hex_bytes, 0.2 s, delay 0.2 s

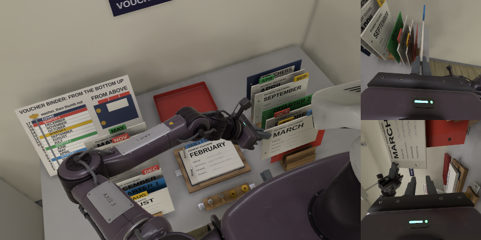R 202 901 396, -32 -24 91, -8 97 23, 25. L 196 780 477, 80 57 18, 33 -17 -93, 5. Base. Camera 1034, -7 82 57, 100 9 0

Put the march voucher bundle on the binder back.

7F87FE7FF800800800C4B6C17F957D7FB8037F2FFF800800800
